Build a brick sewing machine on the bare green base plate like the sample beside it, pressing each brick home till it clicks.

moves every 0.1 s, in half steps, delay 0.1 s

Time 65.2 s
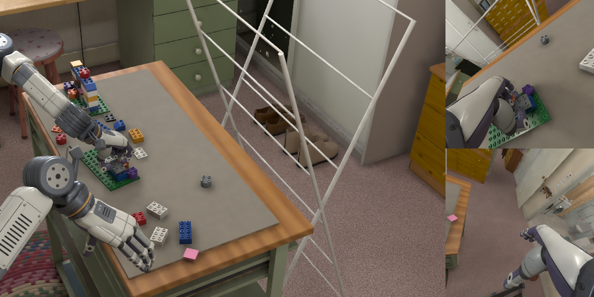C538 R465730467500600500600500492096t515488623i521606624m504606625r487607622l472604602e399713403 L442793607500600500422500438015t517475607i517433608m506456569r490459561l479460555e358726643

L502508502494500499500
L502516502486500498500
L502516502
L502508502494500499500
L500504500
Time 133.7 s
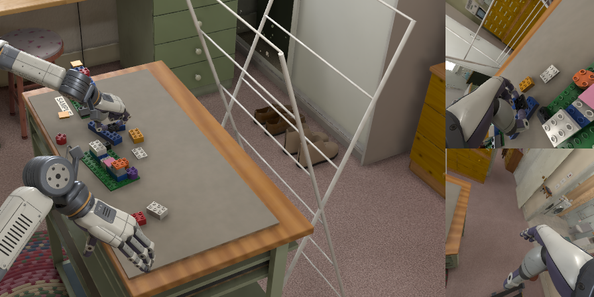C538 R465730467500600500600500492096t515488623i521606624m504606625r487607622l472604602e399713404 L435788643489598518415501448016t517475606i517432607m507456569r490459561l479460555e341721646

L526482392500490500500
L526480392500490502500
L523480396500490502500
L523482400500490502500e583496480
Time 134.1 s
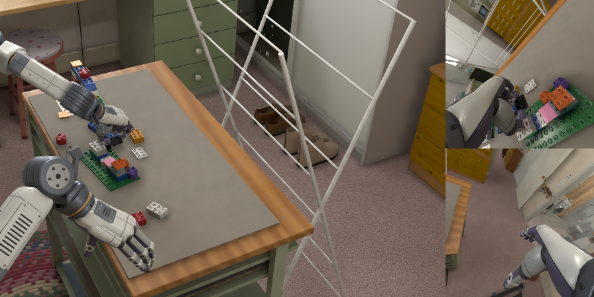C538 R465730467500600500600500492096t515488623i521606624m504606625r487607622l472604602e399713404 L440784622488598518419500442016t517475606i517432607m507456569r490459561l479460555e356722644

L521488414498492500500e575494479
L517498432500494500500e563494480
L510508457500496500500
L505514478
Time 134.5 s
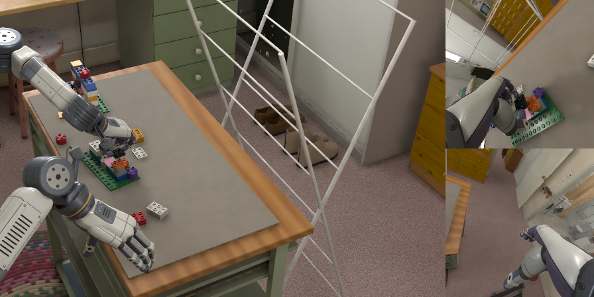C538 R465731467500600500600500492096t515488623i521606624m504606625r487607622l472604602e399713404 L443783607487598517421501438016t517475606i517432607m507456569r490459561l479460555e369721640

L501514494
hold
L500502502
hold
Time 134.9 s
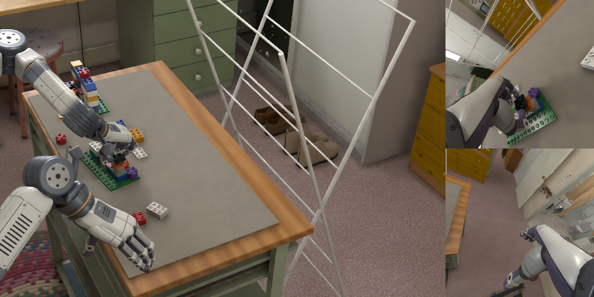C538 R465730467500600500600500492096t515488623i521606624m504606625r487607622l472604602e399713404 L443785607487598517422500438016t517475606i517432607m507456569r490459561l479460555e370722639

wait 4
L500510500496500498500
L498516500495500493500
L498516500
hold
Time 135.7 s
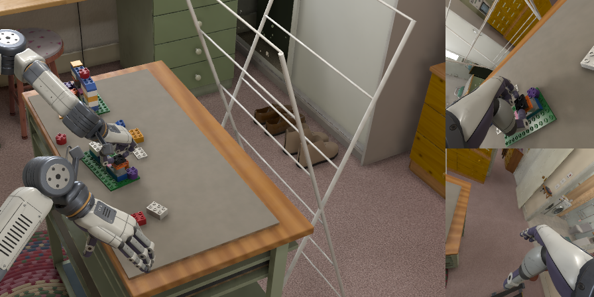C538 R465730467500600500600500492096t515488623i521606624m504606625r487607622l472604602e399713404 L443787607490598515422501438016t517475606i517432607m507456569r490459561l479460555e368722640

L500506500
L502504500
L500504500
hold
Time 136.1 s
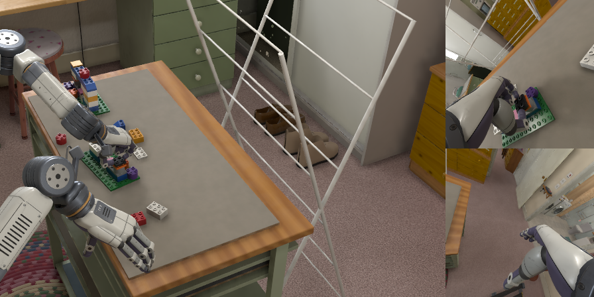C538 R465730467500600500600500492096t515488623i521606624m504606625r487607622l472604602e399713404 L443788607490598514422501438016t517475606i517432607m507456569r490459561l479460555e368722640

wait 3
L500500500t499500500i500502500
L500498500t500501500i500501500
Lt500502500i500498500
L500496500t500503500i500496500
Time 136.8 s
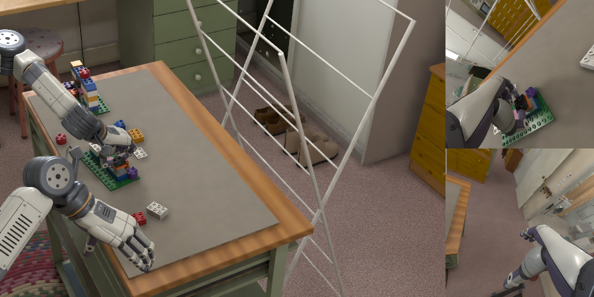C538 R465730467500600500600500492096t515488623i521606624m504606625r487607622l472604602e399713404 L443788607490598514422501438016t517475606i517432608m507456569r490459561l479460555e368722640

L500490500498500498500
L500486500496500498500m500500501r500500501l500500501
L500488500491500493500m500500503r500500502l500500502
L500494500485500490500m500500504
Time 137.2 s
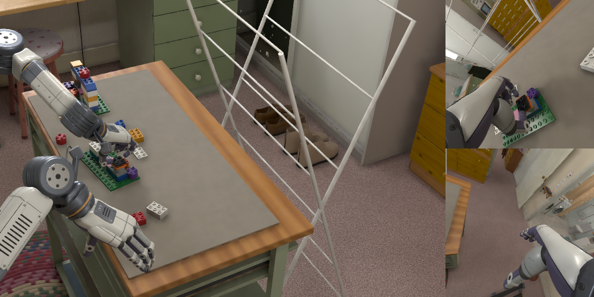C538 R465730467500600500600500492096t515488623i521606624m504606625r487607622l472604602e399713404 L443786606491599513422501438021t517478606i517428608m507456569r490459562l479460556e367722640

L500500500483500490500m500500504r500500502l500500502
L500500500485500490500t500494500i500506500m500500503r500501503l500501503
L500500500489500493500t500492500i500504500
L500500500493500495500t500490498i501509497m500500499r500501500l501501500
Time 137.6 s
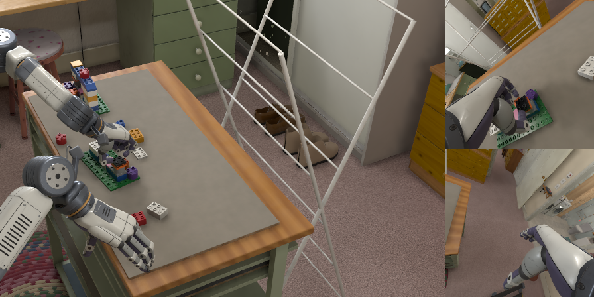C538 R465730467500600500600500492096t515488623i521606624m504606625r487607622l472604602e399713404 L444785606499600502422500438014t517474606i517432608m507456574r490460565l478461559e361722642

Lt501494500i501505500m499500500r500500501l501500500
Lt501496501
Lt500502501i500503502m500500501
Lt500501500
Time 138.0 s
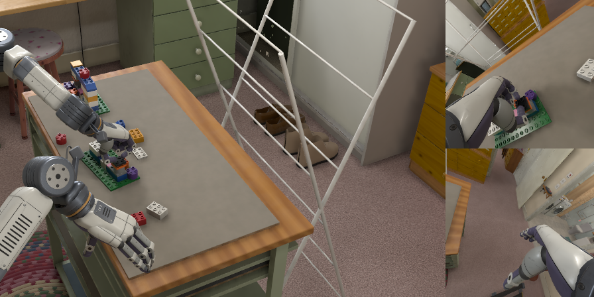C538 R465730467500600500600500492096t515488623i521606624m504606625r487607622l472604602e399713404 L444785606500600500422500438006t518467606i518437607m506457574r490460566l479461559e360722643

Lt500499500i499500500
Lt500498499i500503498m500500499r500500499l500500499
L500506500t500498499i501505498m500500498r500500498
L500510500t500498498r500500497l500500498
L500514500t500497499i500504499m500500498l500500498
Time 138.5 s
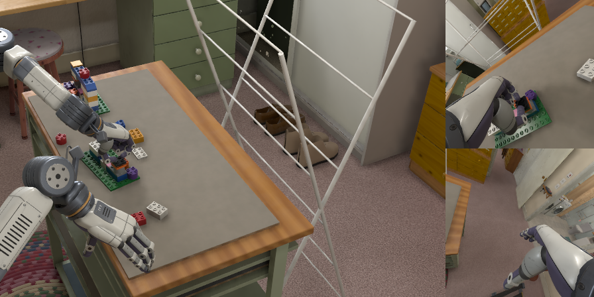C538 R465730467500600500600500492096t515488623i521606624m504606625r487607622l472604602e399713404 L444786606500600500422500438003t518467606i518440607m506457573r490460565l479461559e360722643

L500518500t500501501i499497502m500500502r500500502l500500501
L498520500i499496503r500500502
L498522502t500503503i499495504
Li499494504r500500501
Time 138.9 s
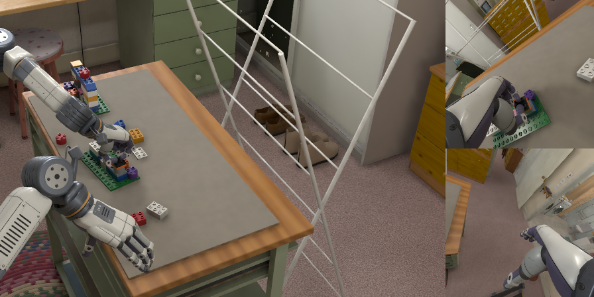C538 R465730467500600500600500492096t515488623i521606624m504606625r487607622l472604602e399713404 L444787606501600500422501438000t518465604i519443605m506457574r490460565l479461559e360722643

Li499494505
Lt499504504i498493505
Li498493506
Lt500505504i498492506
Lt500506505i498491507
hold
Lt500507505i498490507
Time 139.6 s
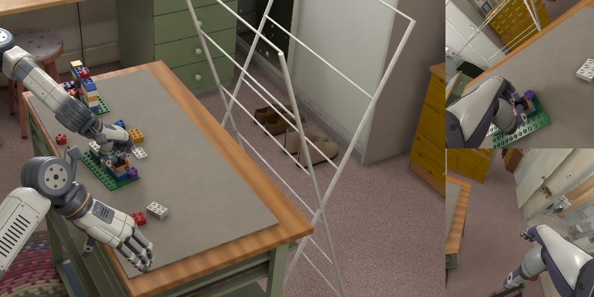C538 R465730467500600500600500492096t515488623i521606624m504606625r487607622l472604602e399713404 L444787606502600500422501438000t517464605i519442606m506457574r490460566l479461559e360722643

hold
L500518502t499508505i497489507
L500510502t500508505
L499504504i497489506
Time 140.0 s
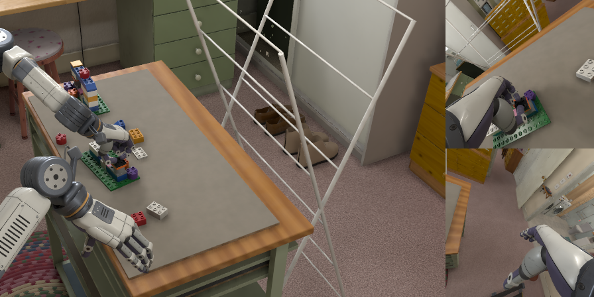C538 R465730466500600500600500492096t515488623i521606624m504606625r487607622l472604602e399713404 L444786606501600500422501438003t517466607i518440608m506457574r490460566l479461559e360722643

L497500508t500506503
L497500510t500498498
L499504506t500495496i500501499
L500508502t500494496i501507496
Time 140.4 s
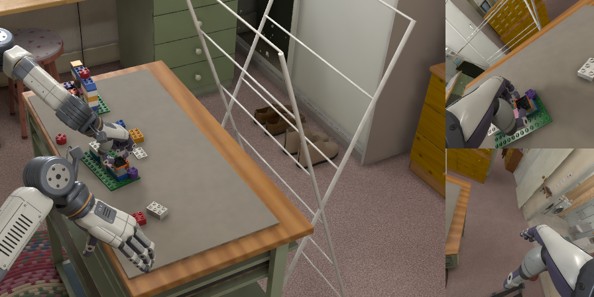C538 R465730467500600500600500492096t515488623i521606624m504606625r487607622l472604602e399713404 L443786607500600500422500438011t517470608i516431613m506457574r490460566l479461559e359722643

L500516500i501508496
L500520500t500495497i502511494m500500499r500500499
L498524498t502486493i504518490m500500497r500500497l500500498
L498522498t503478488i505525484
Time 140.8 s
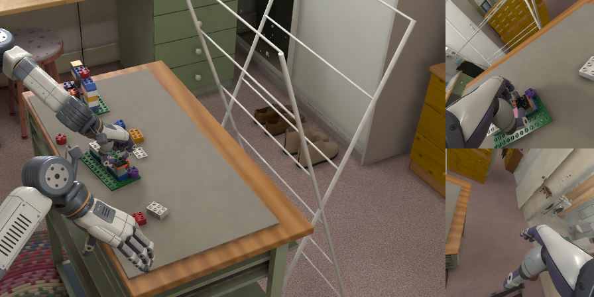C538 R465730467500600500600500492096t515488623i521606624m504606625r487607622l472604602e399713404 L444787607501600500422501437012t517471606i517433610m506457573r491460565l479461559e360723643

L498522498t504474486i506528482m500500497r500500497l501500497
Lt503474487m500500497r500500497
Lm500500497l501499498
Lm500500497r500500497l500500498
